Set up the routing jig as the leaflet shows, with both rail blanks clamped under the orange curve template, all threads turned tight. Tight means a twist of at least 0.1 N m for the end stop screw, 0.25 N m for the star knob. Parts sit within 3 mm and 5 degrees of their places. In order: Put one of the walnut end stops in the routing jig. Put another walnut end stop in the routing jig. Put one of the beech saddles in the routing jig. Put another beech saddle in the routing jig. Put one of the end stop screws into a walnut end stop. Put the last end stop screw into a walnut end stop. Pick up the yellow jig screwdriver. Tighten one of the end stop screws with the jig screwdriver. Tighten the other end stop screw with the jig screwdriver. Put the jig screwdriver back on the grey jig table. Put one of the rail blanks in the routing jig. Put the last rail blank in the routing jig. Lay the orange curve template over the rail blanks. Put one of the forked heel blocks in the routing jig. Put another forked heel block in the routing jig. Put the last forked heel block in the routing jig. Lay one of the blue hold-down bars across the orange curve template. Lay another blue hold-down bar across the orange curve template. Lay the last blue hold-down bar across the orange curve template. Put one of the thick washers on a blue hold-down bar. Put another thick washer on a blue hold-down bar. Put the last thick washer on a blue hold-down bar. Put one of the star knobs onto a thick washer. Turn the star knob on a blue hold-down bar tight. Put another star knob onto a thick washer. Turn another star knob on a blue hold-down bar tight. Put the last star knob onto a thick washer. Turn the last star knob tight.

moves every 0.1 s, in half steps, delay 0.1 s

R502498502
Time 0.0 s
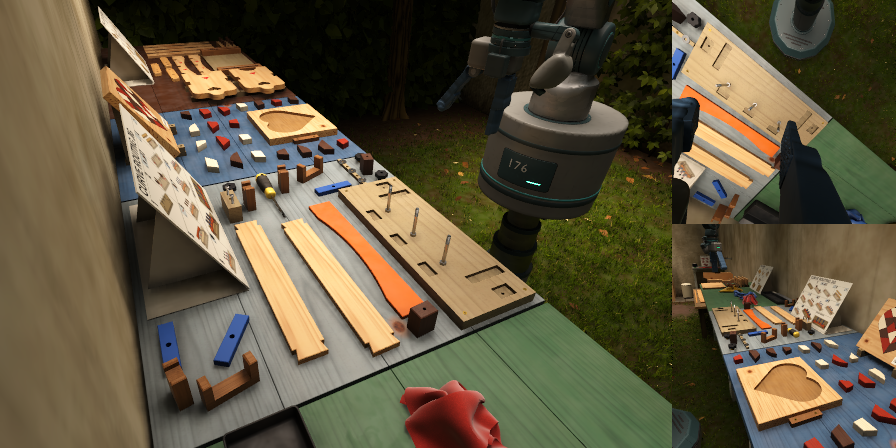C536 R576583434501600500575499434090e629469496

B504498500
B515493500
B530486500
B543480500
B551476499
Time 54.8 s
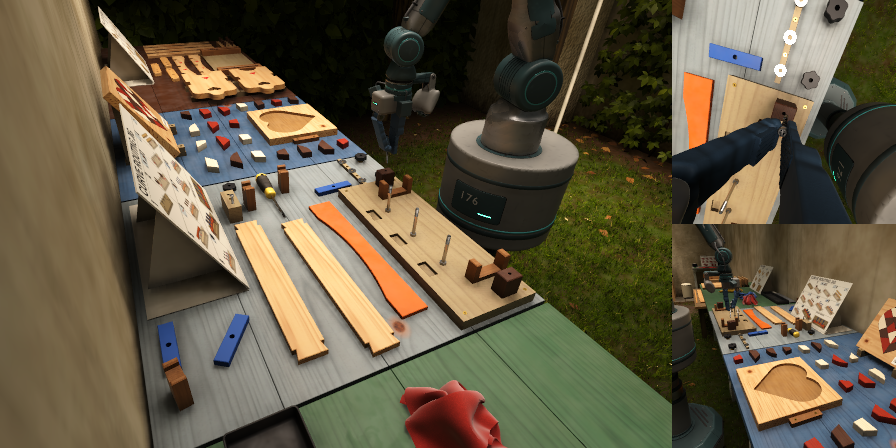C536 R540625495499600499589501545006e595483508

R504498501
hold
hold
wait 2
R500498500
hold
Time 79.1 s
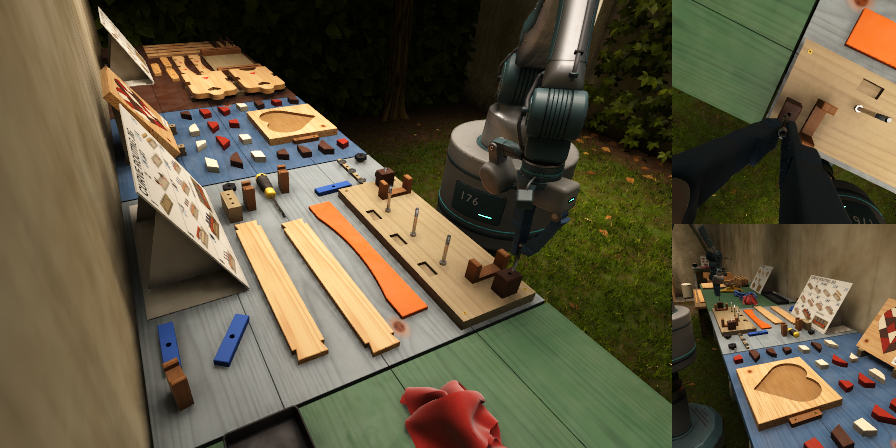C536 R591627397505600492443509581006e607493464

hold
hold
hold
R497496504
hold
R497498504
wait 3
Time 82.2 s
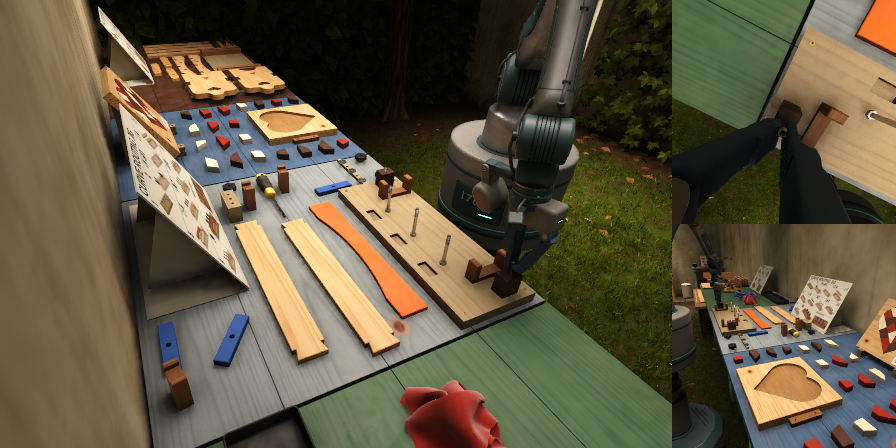C536 R590637397505600492442509581006e605497458

R500498502500500500512
hold
hold
hold
hold
hold
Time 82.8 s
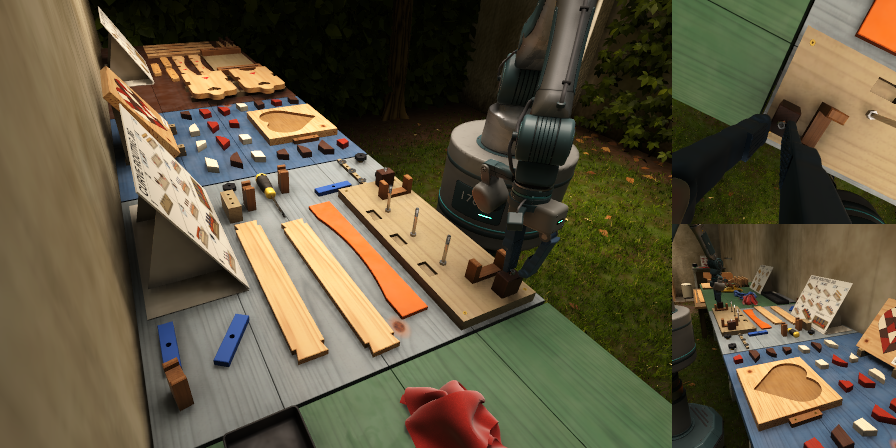C536 R590637397505600492442509581018e605497457

R499496504
R499496506
hold
hold
R500494500
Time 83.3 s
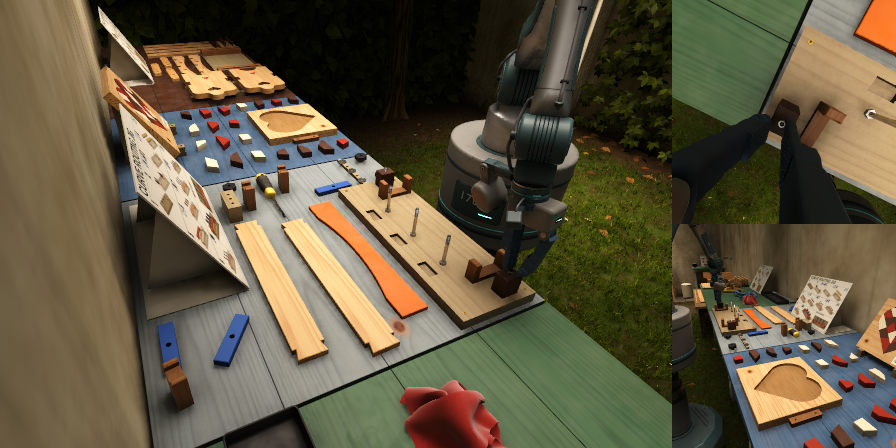C536 R590637398505600492442509581018e604497458

R500476502
R495454507498502500500
R475438524498510498500
R449440543497520495504
R419458562495530493500
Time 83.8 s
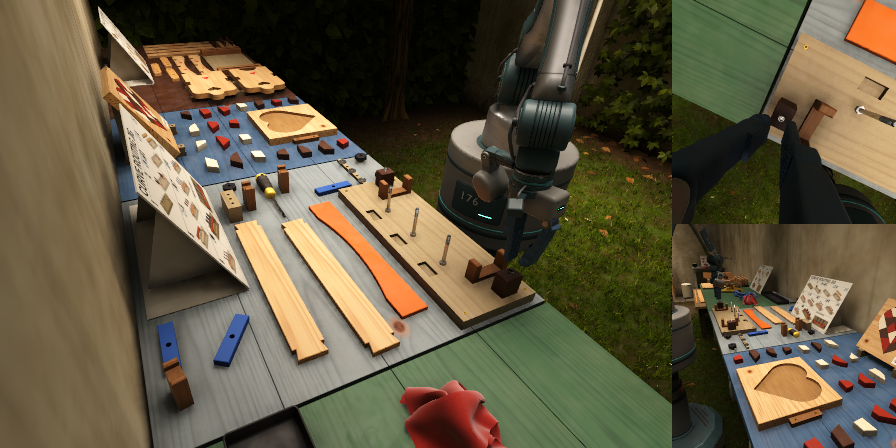C536 R588630399505600492444510582018e605493463

R405476574496536491506
R397490580496538491500
R397496580496540491500
R397500582498540491500
R397502582498540489504
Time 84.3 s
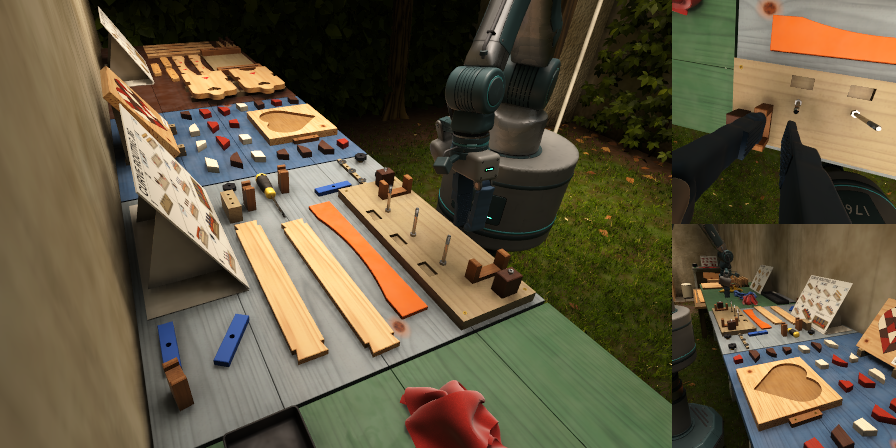C536 R565624417510598485472517594024e596489477

R397502580498538489500
R397502580498538489500
R399502581500538490500
R399502583500540488505
R397504580500540488500
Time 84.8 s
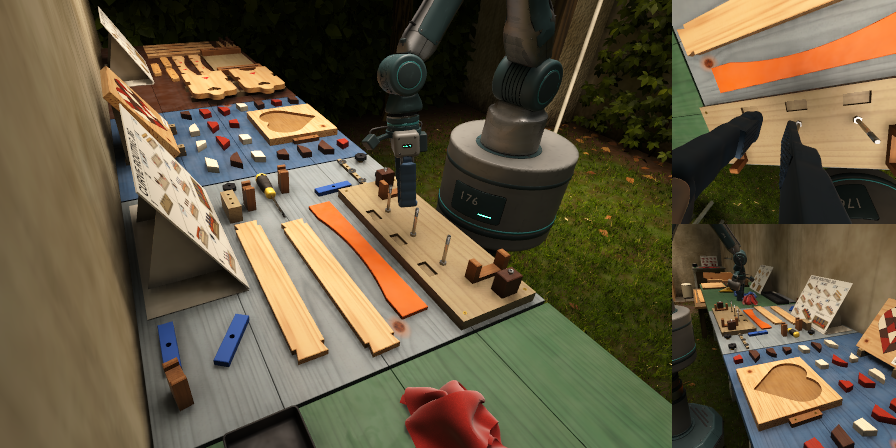C536 R540625437513597478507521597028e583491486

R397504580498538487500
R397504580500538488500
R399502581501538486504
R400500579501538486500
R400502579501538486500
